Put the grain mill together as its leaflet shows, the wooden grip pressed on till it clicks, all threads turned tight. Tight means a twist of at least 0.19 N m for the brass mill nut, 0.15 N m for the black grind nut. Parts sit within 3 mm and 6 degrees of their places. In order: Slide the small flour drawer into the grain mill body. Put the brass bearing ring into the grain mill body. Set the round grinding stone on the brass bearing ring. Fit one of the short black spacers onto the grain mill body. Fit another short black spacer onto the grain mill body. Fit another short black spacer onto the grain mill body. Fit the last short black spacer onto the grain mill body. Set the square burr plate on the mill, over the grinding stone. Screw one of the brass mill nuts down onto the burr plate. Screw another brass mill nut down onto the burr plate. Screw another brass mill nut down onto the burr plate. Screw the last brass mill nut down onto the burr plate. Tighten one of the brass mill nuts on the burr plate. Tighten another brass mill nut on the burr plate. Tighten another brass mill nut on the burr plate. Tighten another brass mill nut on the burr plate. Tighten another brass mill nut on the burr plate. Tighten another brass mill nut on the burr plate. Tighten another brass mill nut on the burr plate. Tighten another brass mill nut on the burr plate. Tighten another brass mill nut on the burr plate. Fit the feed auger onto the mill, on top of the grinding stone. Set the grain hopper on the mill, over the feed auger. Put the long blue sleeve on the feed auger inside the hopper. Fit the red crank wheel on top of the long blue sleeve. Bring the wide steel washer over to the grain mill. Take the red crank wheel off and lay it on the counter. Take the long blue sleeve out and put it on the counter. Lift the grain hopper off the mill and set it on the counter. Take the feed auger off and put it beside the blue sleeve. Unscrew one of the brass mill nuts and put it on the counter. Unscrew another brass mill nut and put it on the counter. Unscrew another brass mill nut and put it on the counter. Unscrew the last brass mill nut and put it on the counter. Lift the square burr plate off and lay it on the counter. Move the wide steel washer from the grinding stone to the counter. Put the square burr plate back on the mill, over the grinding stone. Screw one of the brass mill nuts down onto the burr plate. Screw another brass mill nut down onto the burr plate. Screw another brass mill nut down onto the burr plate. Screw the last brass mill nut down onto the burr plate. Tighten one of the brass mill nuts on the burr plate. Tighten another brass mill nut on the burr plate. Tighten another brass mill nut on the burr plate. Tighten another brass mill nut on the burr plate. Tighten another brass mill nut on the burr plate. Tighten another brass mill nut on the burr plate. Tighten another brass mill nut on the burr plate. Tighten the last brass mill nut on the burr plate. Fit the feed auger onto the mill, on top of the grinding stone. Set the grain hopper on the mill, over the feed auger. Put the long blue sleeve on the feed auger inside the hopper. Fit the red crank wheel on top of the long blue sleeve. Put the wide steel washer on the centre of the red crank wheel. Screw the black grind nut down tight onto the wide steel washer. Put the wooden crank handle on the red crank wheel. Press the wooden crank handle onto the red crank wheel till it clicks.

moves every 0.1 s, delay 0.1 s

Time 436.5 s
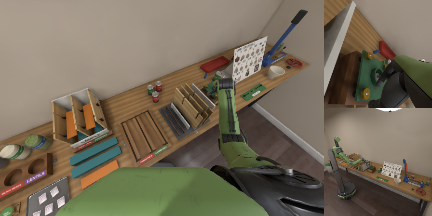C558 R600645373547588501496501600020t515522625i515571626m506543574r490540566e577619278 E500558

R499517499500494497500
R499519499500494496500
R500514499501495497500
R500509500501497498500
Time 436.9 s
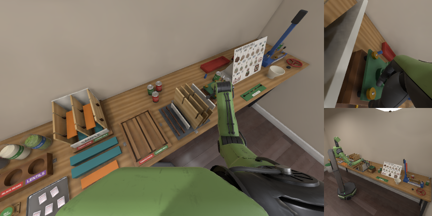C558 R600650373550587504490501599020t515522625i515571626m506543574r490540566e576620275 E500558

hold
hold
hold
Rt500506500i500494500
hold
